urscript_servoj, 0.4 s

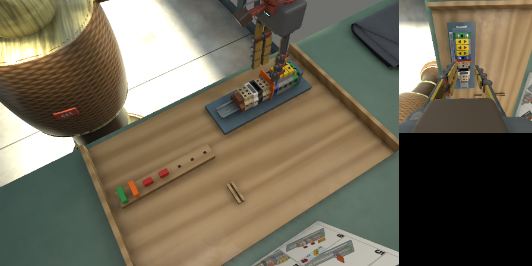R joints -59 20 33 85 -2 39 -40, 344 516 140, 4 2 -100, 98 19 4, 45. Torso joints 261. Camera 738 235 644, -48 12 -87, 33 94 -5
servoj([-1.0343, 0.3563, 0.5721, 1.4864, -0.0389, 0.6872, -0.7010])
rq_move(168)
set_torso([0.261])

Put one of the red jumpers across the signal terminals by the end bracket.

servoj([-0.8578, 0.2194, 0.6281, 1.6502, -0.0264, 0.6121, -0.8856])
rq_move(209)
